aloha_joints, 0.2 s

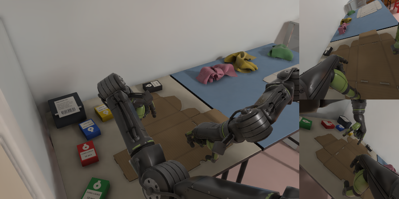R joints 75 2 -88 109 34 -99 94, 403 116 54, 9 5 -100, 99 14 9, 28, tips 16 17 111, 16 77 112, 6 44 74, -10 40 65, -21 39 59. L joints 61 17 -16 58 59 -100 -44, 594 191 74, -15 -4 -99, -46 89 4, 69, tips 15 10 124, 15 -103 124, 6 -44 74, -10 -40 66, -21 -39 59. Torso joints 285. Base. Camera 70 495 616, 69 -42 -59, -54 -84 -3
[1.056, 0.305, -0.279, 1.019, 1.031, -1.742, -0.774, 0.71, 0.015, 0.010, 0.124, 0.015, -0.103, 0.124, 0.006, -0.044, 0.074, -0.010, -0.040, 0.066, -0.021, -0.039, 0.059, 1.314, 0.030, -1.541, 1.905, 0.588, -1.721, 1.633, 0.30, 0.016, 0.017, 0.111, 0.016, 0.077, 0.112, 0.006, 0.044, 0.074, -0.010, 0.040, 0.065, -0.021, 0.039, 0.059, 0.285, 0.000, 0.000, 0.000]

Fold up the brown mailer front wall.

[1.073, 0.258, -0.305, 0.950, 1.075, -1.786, -0.884, 0.73, 0.015, 0.011, 0.123, 0.015, -0.104, 0.124, 0.007, -0.044, 0.074, -0.010, -0.039, 0.066, -0.021, -0.039, 0.060, 1.314, 0.030, -1.540, 1.904, 0.588, -1.720, 1.631, 0.29, 0.015, 0.018, 0.112, 0.016, 0.074, 0.110, 0.007, 0.044, 0.074, -0.009, 0.040, 0.066, -0.021, 0.039, 0.058, 0.285, 0.000, 0.000, 0.000]
